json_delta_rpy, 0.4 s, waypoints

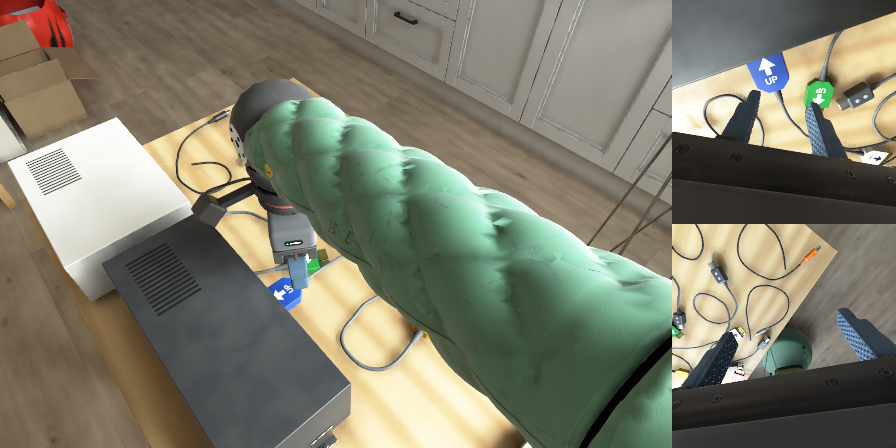R 847 -172 275, 0 0 -100, 0 -100 0, 110. L 780 261 90, 0 0 -100, 24 -97 0, 51. Camera 693 594 556, 7 -65 -76, -100 -9 -2

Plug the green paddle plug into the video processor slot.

{"right": {"position": {"x": 0.5, "y": 0.4, "z": -0.2}, "rotation": {"roll": 0.0, "pitch": 0.1, "yaw": 0.0}}, "left": {"position": {"x": 4.3, "y": -13.0, "z": 3.7}, "rotation": {"roll": -0.1, "pitch": 0.0, "yaw": -41.2}}}
